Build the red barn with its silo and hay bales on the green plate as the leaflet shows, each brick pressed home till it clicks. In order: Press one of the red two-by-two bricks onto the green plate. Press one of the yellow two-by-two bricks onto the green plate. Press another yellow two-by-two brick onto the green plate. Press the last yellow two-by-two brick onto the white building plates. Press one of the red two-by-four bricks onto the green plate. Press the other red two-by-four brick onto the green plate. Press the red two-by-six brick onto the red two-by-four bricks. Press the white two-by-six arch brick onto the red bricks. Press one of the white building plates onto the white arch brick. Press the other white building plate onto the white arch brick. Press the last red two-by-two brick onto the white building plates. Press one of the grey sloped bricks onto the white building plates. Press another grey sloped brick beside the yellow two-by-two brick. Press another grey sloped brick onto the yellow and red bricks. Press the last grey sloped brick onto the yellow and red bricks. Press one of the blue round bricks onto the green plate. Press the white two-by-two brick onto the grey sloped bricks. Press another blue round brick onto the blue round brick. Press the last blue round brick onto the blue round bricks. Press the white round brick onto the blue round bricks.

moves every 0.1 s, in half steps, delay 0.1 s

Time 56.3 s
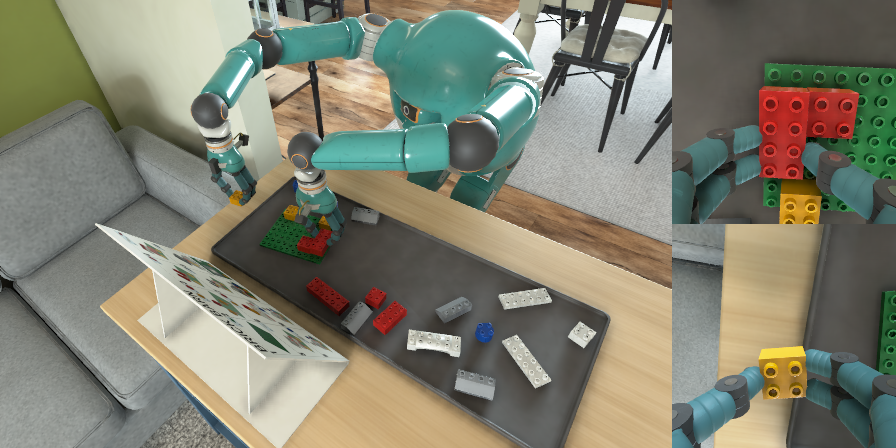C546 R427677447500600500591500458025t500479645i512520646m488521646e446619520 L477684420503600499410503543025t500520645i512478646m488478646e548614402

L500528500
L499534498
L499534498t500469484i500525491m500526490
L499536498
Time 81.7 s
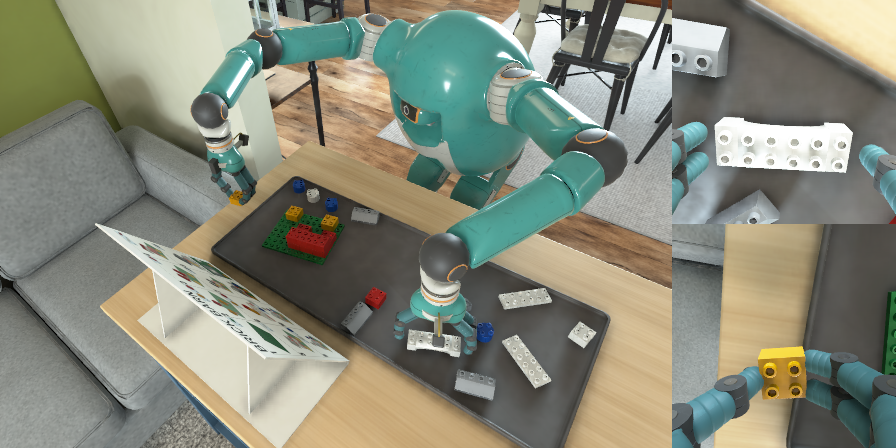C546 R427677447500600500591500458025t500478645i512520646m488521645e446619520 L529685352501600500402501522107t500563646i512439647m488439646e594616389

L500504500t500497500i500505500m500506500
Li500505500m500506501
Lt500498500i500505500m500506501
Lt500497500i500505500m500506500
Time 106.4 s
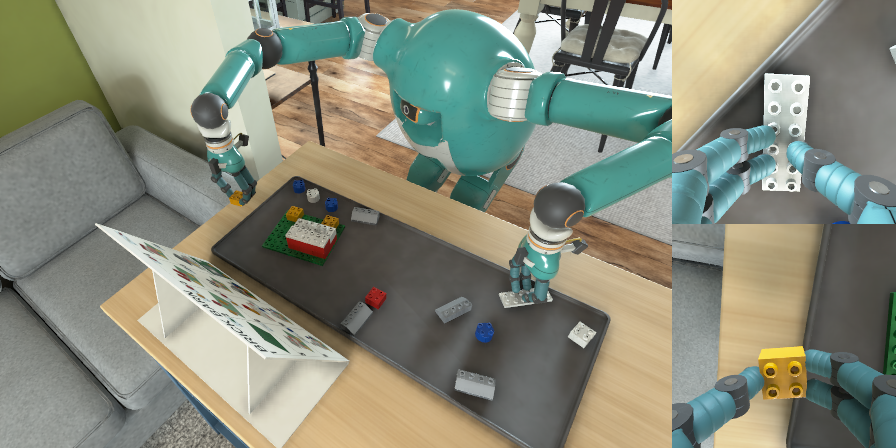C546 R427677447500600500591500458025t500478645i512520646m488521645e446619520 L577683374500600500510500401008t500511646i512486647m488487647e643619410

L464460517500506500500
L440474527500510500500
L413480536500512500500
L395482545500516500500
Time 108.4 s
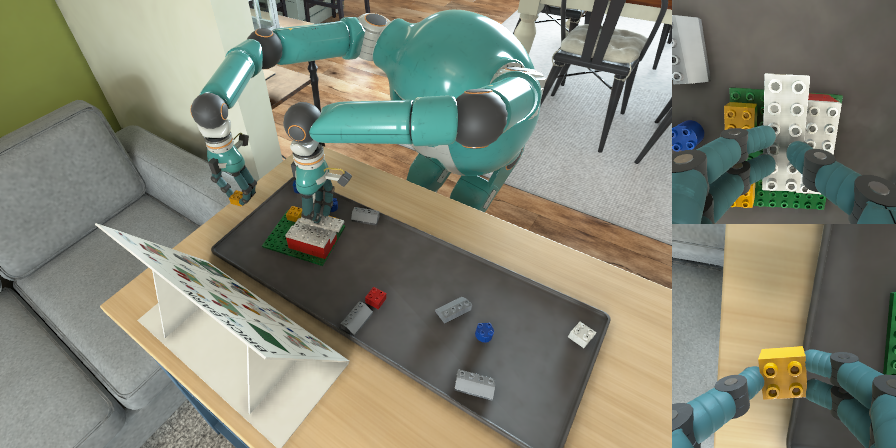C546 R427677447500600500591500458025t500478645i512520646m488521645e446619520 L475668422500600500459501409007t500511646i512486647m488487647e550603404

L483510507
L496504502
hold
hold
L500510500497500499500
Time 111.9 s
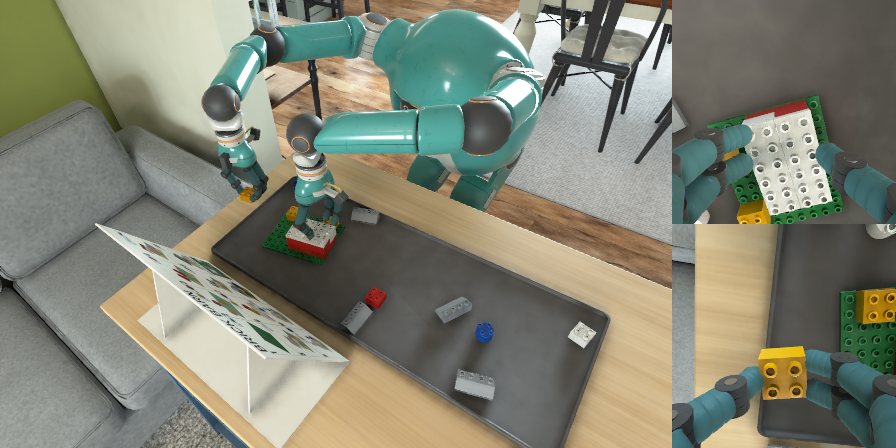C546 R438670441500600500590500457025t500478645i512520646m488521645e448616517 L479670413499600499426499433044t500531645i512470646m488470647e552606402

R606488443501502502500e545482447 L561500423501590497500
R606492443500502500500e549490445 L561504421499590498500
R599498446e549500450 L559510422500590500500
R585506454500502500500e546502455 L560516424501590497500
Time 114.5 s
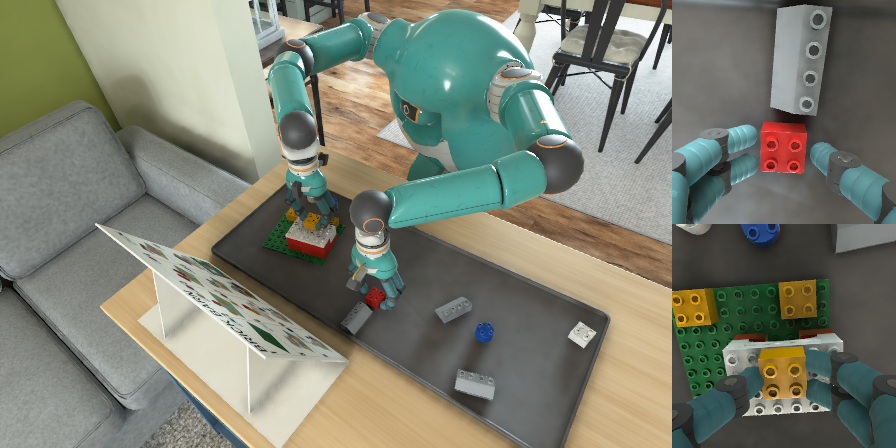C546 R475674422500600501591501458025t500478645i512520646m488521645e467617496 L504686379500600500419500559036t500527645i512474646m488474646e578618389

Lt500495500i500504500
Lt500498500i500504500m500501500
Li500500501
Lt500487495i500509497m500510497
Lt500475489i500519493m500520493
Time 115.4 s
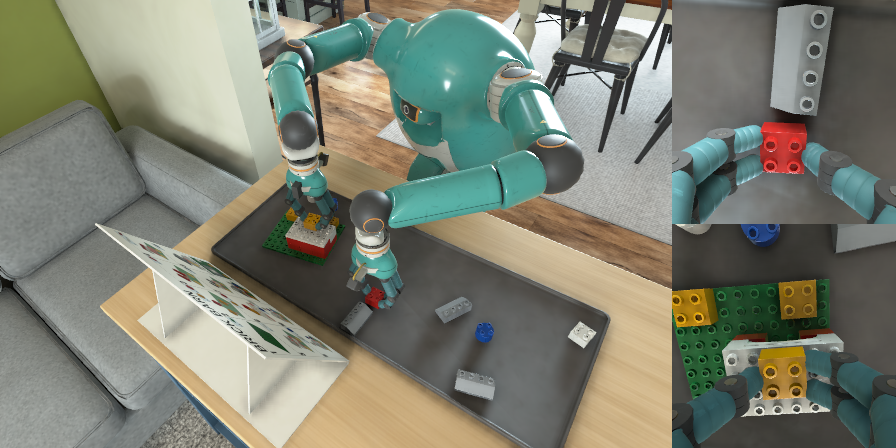C546 R475675422499600500591501458025t500478645i512520646m488521645e467617496 L504686379500600500419501558025t500520645i512478646m488479646e578618389

R499528498
R500528500
R499528498t500533483i500475490
hold
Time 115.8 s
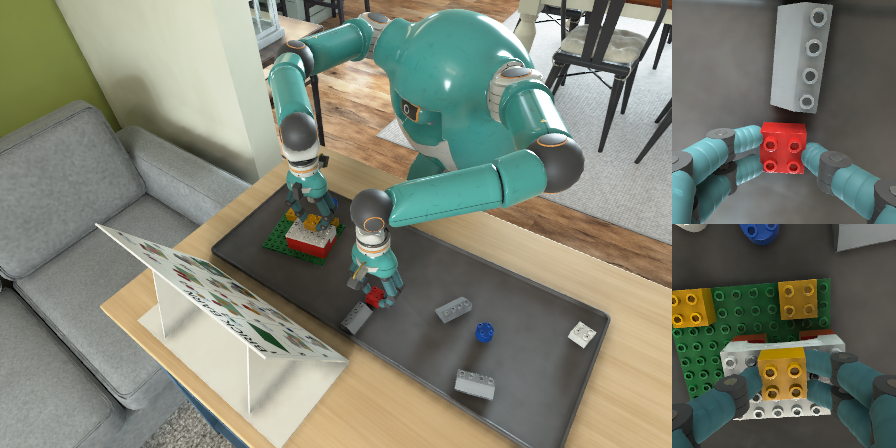C546 R475675422499600500591500458025t500478645i512520645m488521645e466618496 L504686379500600500419501558025t500520644i512478646m488478646e578618389

hold
R500520500
R500510500
hold
R502510499
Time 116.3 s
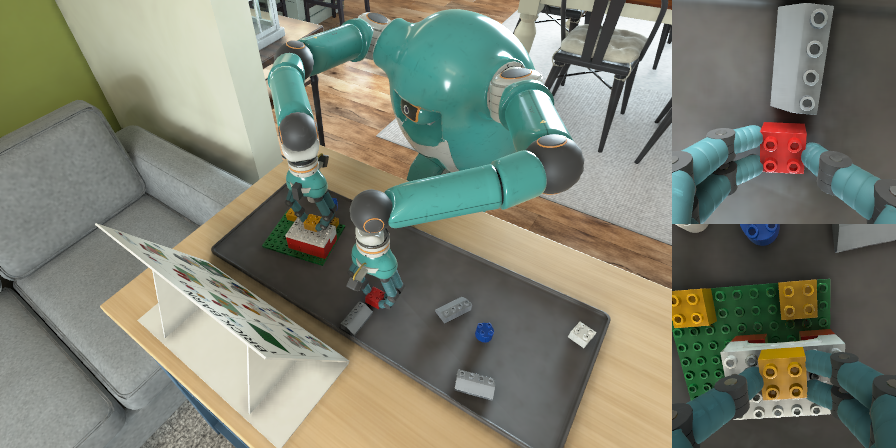C546 R475675422500600500591500458025t500479645i512520646m488521645e466618496 L504686379500600500419501558025t500520644i512478646m488478646e578618389

hold
hold
R501506497t500525489i500481493m500482494 L499492498
R502502499t500509497i500493498m500494498 L500482500
R502498499t500499500i500501500m500501500 L498466501e498478505
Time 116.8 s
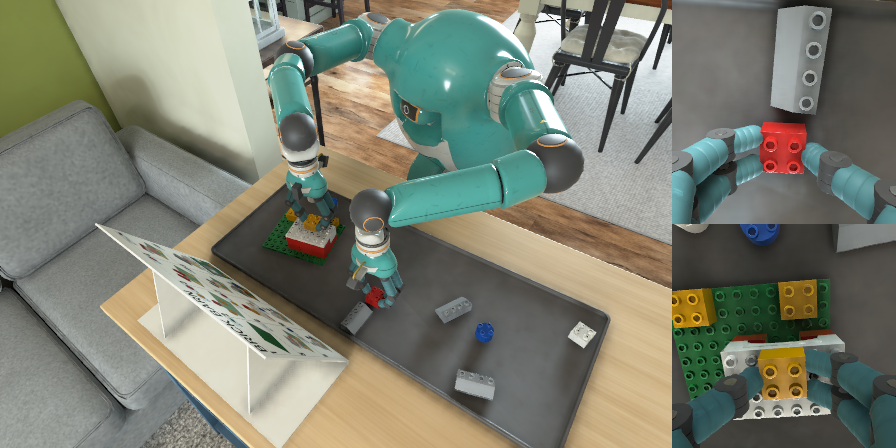C546 R475675422500600500591500458025t500478645i512520646m488521645e466618496 L504685379500600500419501558025t500520644i512478646m488478646e578618389

R501494502t500498500i500502500m500502500e501490502 L492452507e496478506
R508482514500498500500t500498500i500503500m500503500 L479452522500496500500e481480508
R518472529t500497500i500504500m500504500 L461458542500492500500
R534476557500494500500t500488500i500513501m500513501 L440464564500490500500
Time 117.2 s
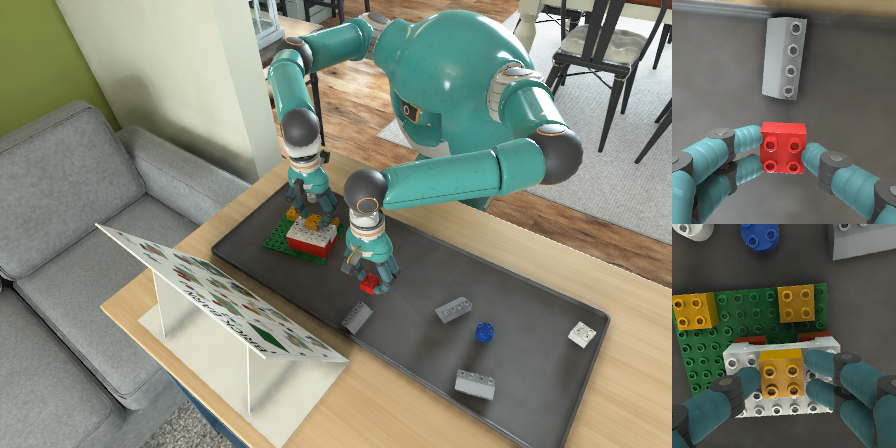C546 R477673423500600501591501459031t500475645i512523646m488523645e466616497 L501675382500600500418500557025t500520644i512478646m488478646e577614391

R549486582499490498500t500481500i500520501m500520501 L425462580498488501500
R556498594499490498500m500517501e450478562 L417464588498486501500t500470485m500527489
R555510592502490499500i500511500e463480552 L417464588498486501500
R543522569502492499500t500496500 L423472581500486500500
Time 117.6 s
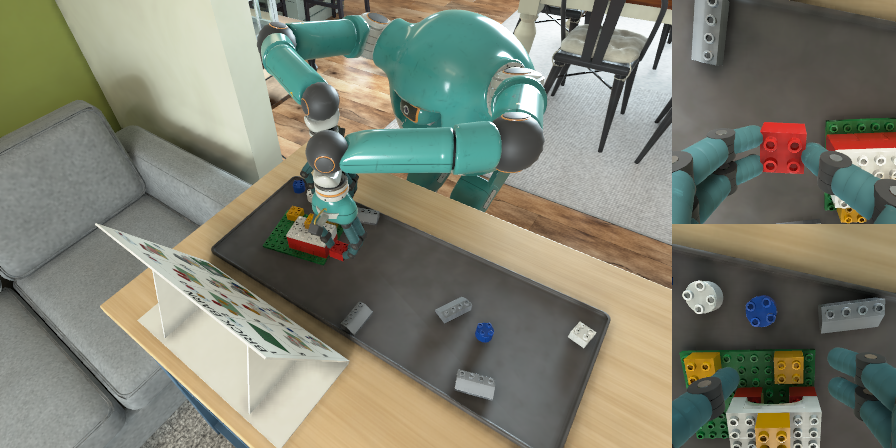C546 R487670441500600499594500465066t500458645i512541647m488541647e456611508 L485667400500600499413501549025t500520644i512478646m488479646e563610395

R526530543 L434482570500488500500
R512522519 L451498550500492500500
L470510532501494502500
L488510513
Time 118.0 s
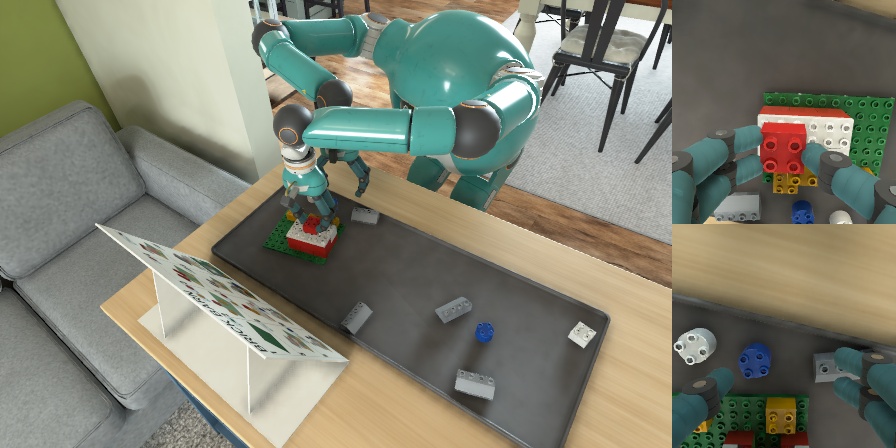C546 R492675449500600500595500467071t500455645i512543647m488543647e452611513 L473665413501600499409501542025t500520644i512478646m488479646e548608403

R500500500 L497504503
hold
hold
L488506503500504496500
L478514505501506491500
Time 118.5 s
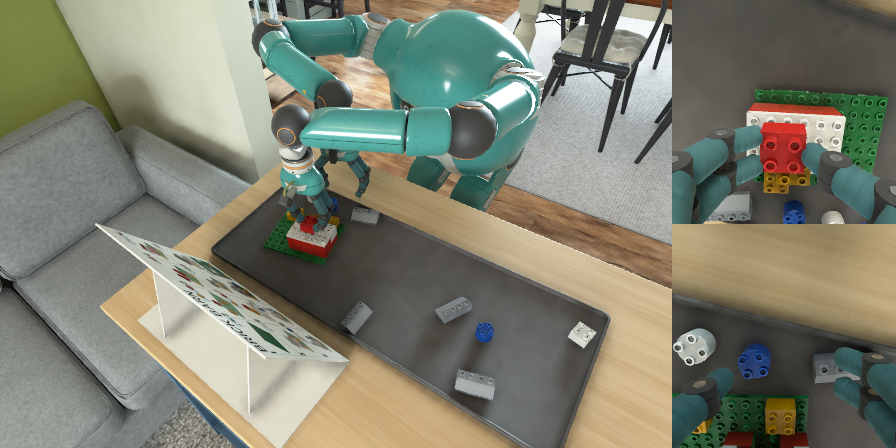C546 R492675449500600500595500467071t500455645i512543647m488543647e452611513 L472665415500600499409500541025t500520644i512478646m488479646e546609404

L483522505501504493500
L494524502e492502506
L503520501e497502499
L502514504
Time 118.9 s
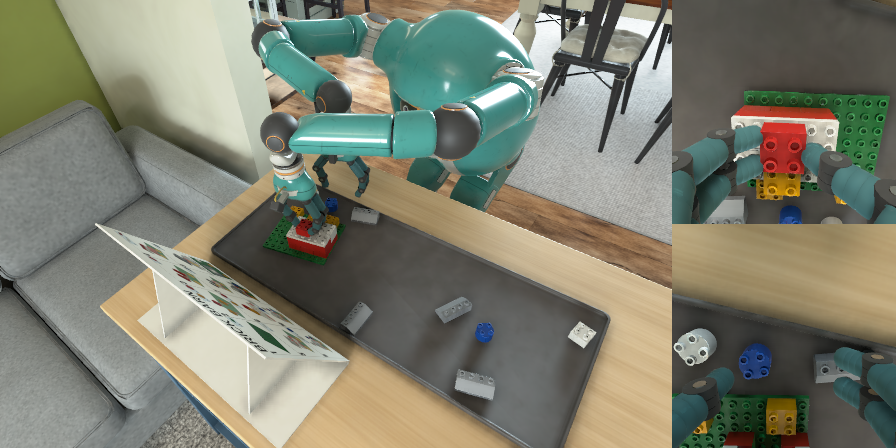C546 R492675449500600500595500467071t500455645i512543647m488543647e452611513 L469670415504600500410504544025t500520644i512478646m488479646e541611407

L502514504
L501510502
hold
L500502500
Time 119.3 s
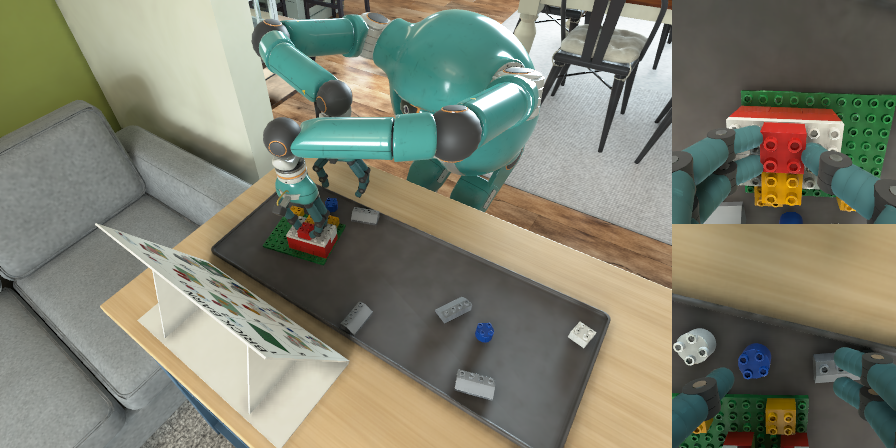C546 R492675449500600500595500467071t500455645i512543647m488543647e452611513 L469672416504600500410504544025t500520644i512478646m488479646e542612406

hold
hold
L500510500
L500518500
L500526500t500471486i500526489
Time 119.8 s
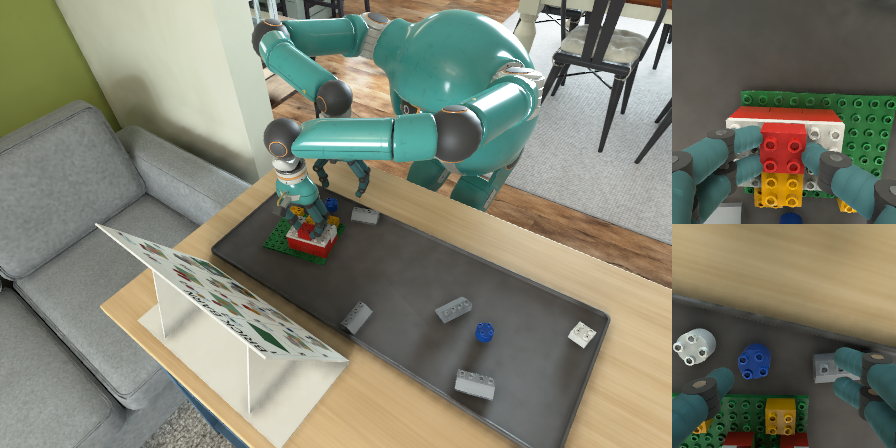C546 R492675449500600500595500467071t500455645i512543647m488543647e452611513 L469672416504600500410504544025t500520644i512478646m488478646e542612406

L500530500
L500534500t500470484i500525490m500526489
L500536500
hold
L502532499
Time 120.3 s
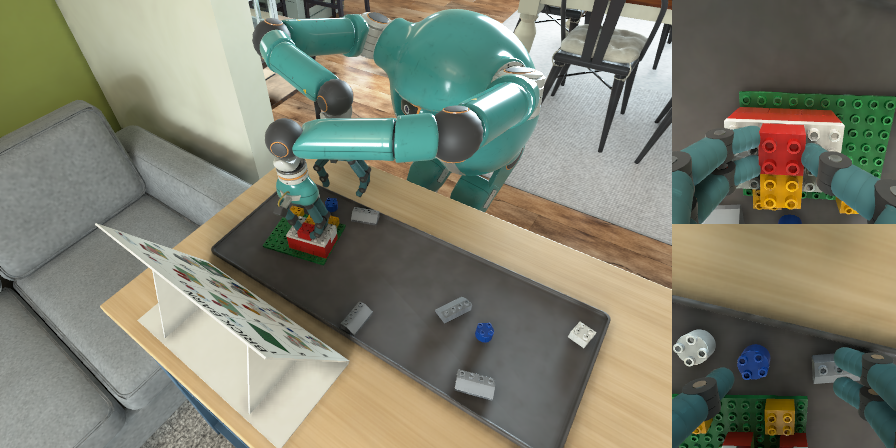C546 R493675449500600500595500467071t500455645i512543647m488543647e452611513 L469673416503600499410503543025t500519644i512477645m488478645e542612406

L502524499
L502516499
L502514499
hold
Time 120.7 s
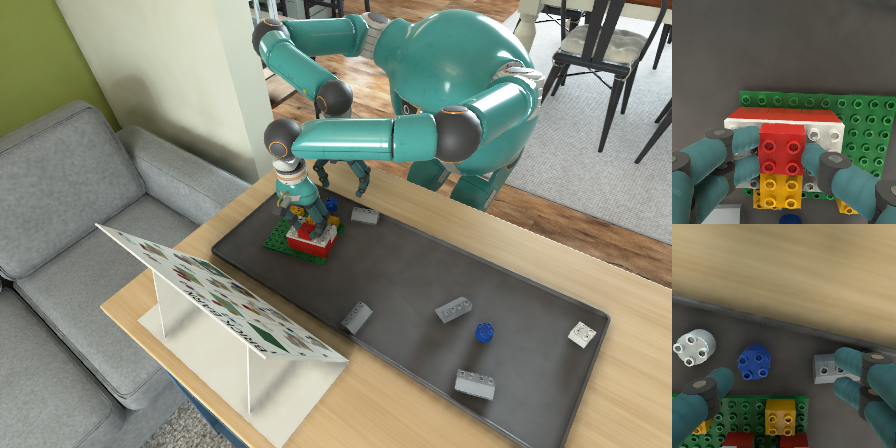C546 R492675449500600500595500467071t500455645i512543647m488543647e452611513 L469673416504600499410504544025t500519643i512477645m488478645e541612406

hold
L500508500t500484494i500513496m500514496
L500502500t500499500i500501500m500501500
L500498500t500501500i500499500m500499500
L502496499t500502500i500498500m500498500
L502484499t500502500i500497500m500497500
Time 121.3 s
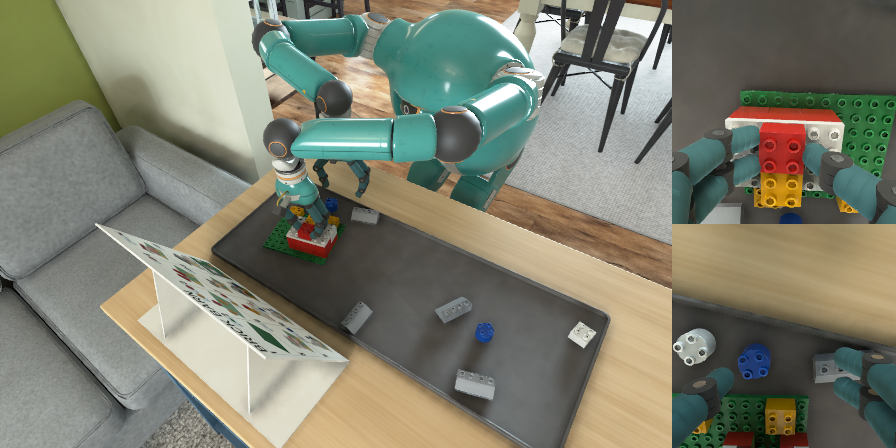C546 R492675449500600500595500467071t500455645i512543647m488543647e452611513 L469672416504600500410504544028t500522644i512476646m488476646e541612406

L506472498499500498500
L523474493494498490500
L538486487489496483500t500503500
L530502488t500504501m500499501
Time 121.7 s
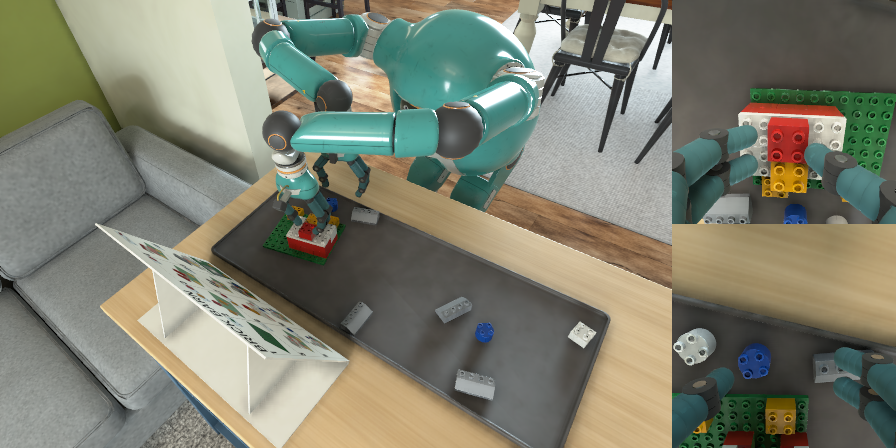C546 R492675449500600500595500467071t500455645i512543647m488543647e452611513 L472668415507600498410507543033t500523644i512473646m488474646e542610407

L511514495498500494500t500505501
L502524499499500498500i500499501
L500528500m500499500
L502534499t500504501
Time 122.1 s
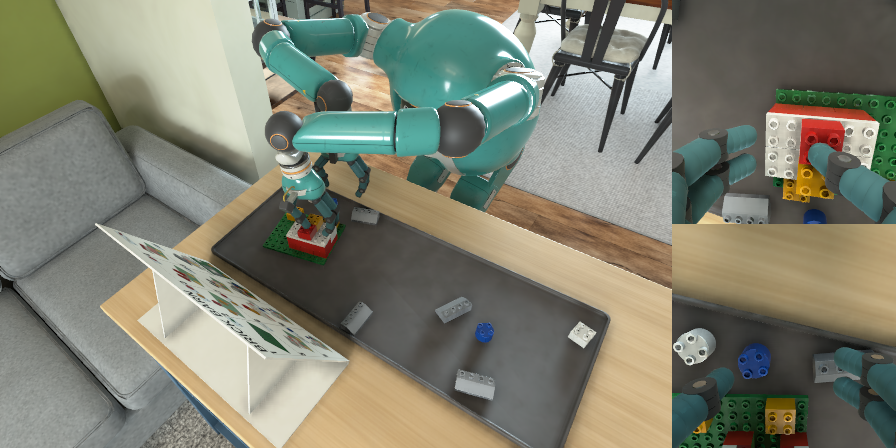C546 R492675449500600500595500467071t500455645i512543647m488543647e452611513 L475669414512599494410513542036t500526644i512473646m488473647e543610406

L502534499
Lt500509504
Lt500511505
L506520498t500512505
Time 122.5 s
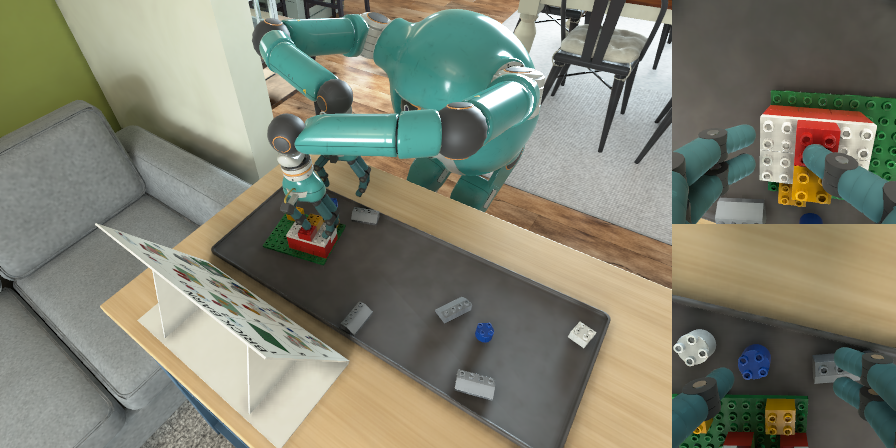C546 R492675449500600500595500467071t500455645i512543647m488543647e452611513 L475670414510599495410511541033t500522642i512472647m488472647e543610406

L506506498t500514505
L502490499t500514505
L500474500t500513504
L498462501t500510502
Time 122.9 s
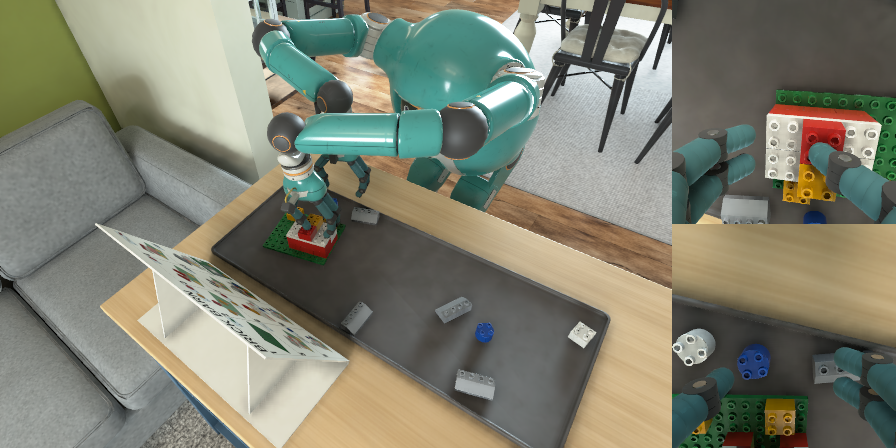C546 R492675449500600500595500468071t500455645i512543647m488543647e452611513 L476669413512599495410513541040t500529646i512472647m488472647e543610406

L498458501t500502500e496476512
L499474503t500494498
L500492500t500492498
Lt500494498
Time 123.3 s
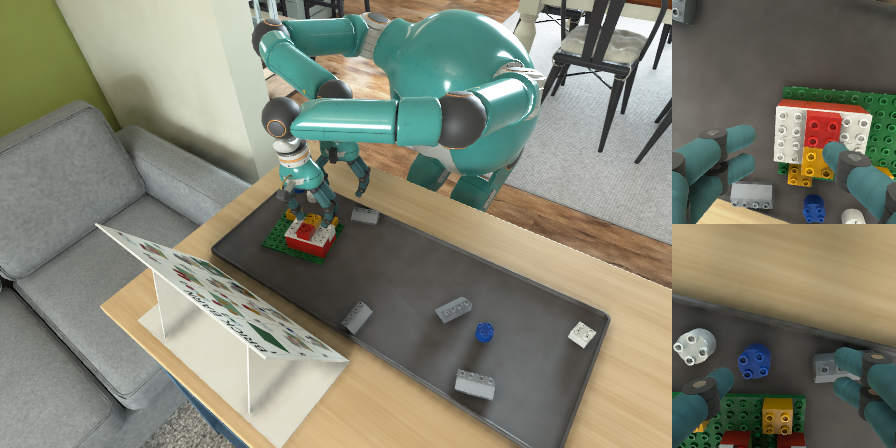C546 R492675449500600500595500467071t500455645i512543647m488543647e452611513 L475662414512599494410514542047t500536648i512472647m488472647e543606408

Lt500497499
R502502499 L504500498t500503499i500496500m500496500
R509504490 L513498488t500512500i500488500m500488500
R520506479 L523496471501498502500t500517500i500482500m500483500
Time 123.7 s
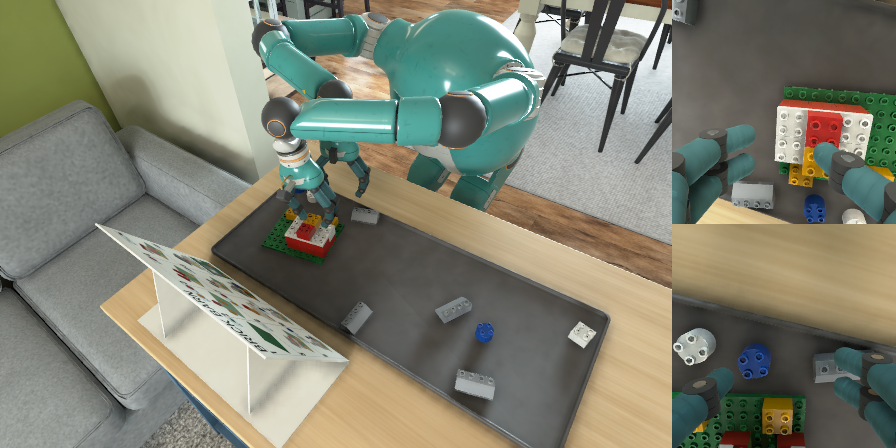C546 R492675449500600500595500467071t500455645i512543647m488543647e453611513 L476662414513599494410514542042t500530646i512471647m488471647e543606408

R535508464 L546498444
R546512453 L568500423502498504500
R541518457 L583502408502496504500
R527520472 L589506401503496503500
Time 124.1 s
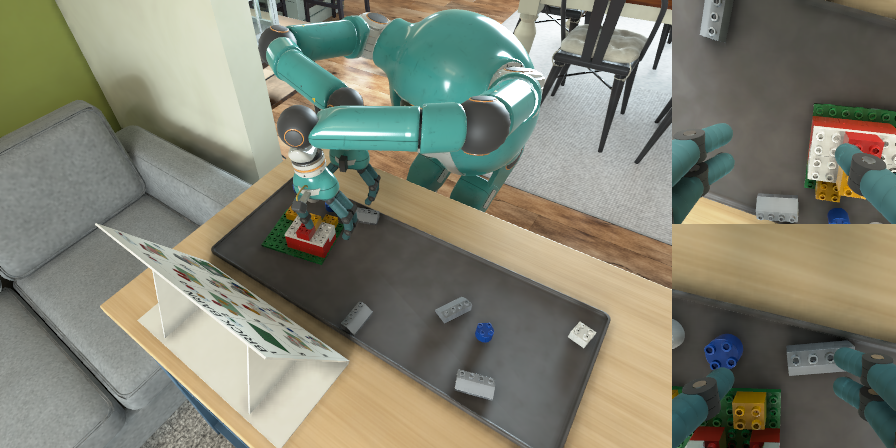C546 R499677442500600500595500468071t500455645i512543647m488543647e458613505 L485661403511599495409512540074t500546646i512455647m488456647e553606401

R512514487 L588510399503496503500e595506468
L588510399502496506500
L590512398
L590516398502496504500
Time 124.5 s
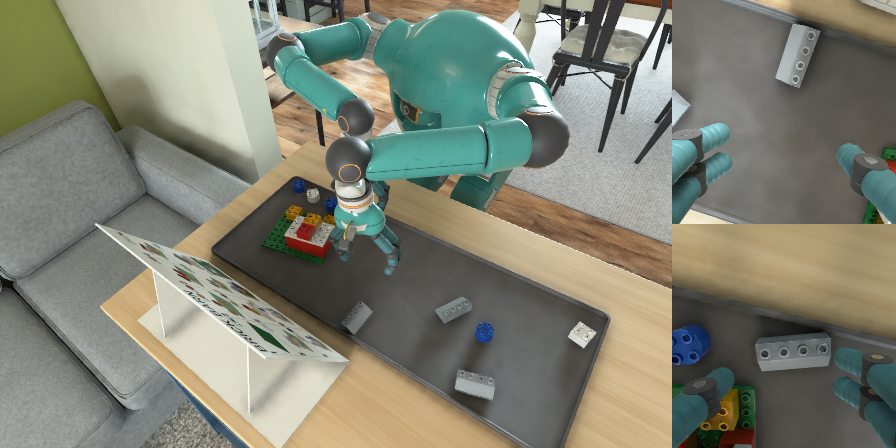C546 R503679438500600500595500467071t500455645i512543647m488543647e462615501 L503663380507600497408508538076t500547646i512454647m488455647e574608393

L588520399502496504500
L590524398502496504500
L590526398502496504500e549512497
L588528399500496504500
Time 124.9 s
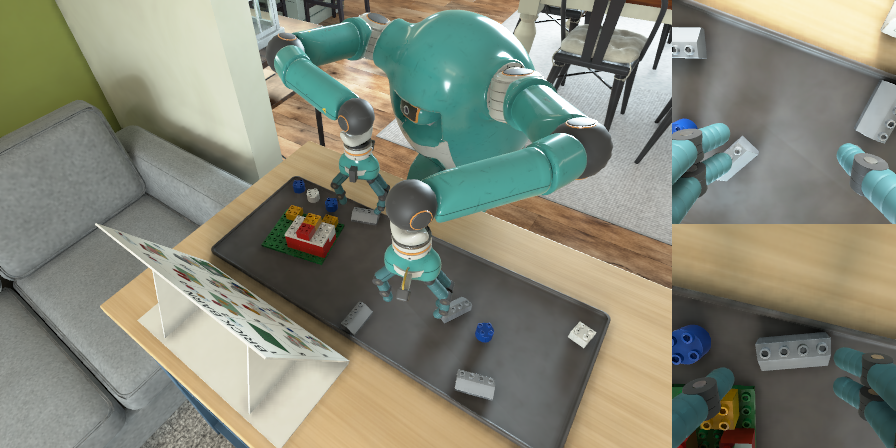C546 R503679438500600500595500467071t500455645i512543647m488543647e461615501 L522667358504600499407505535076t500547646i512454647m488455647e588612390

L582528406500498504500
L575532415502498504500
L556536436
L534536462498498501500
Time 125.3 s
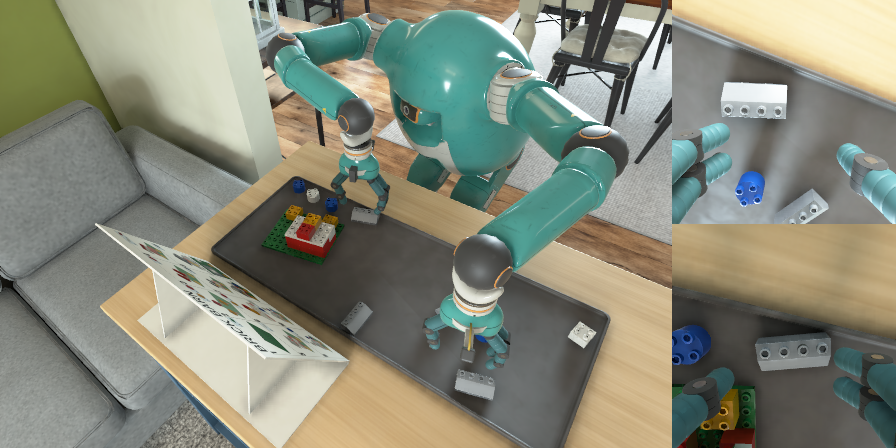C546 R503679438500600500595500467071t500455645i512543647m488543647e461615501 L540673337501600500406501533076t500547646i512454647m488455647e594616389

L515522483498500501500
L505508496
hold
hold
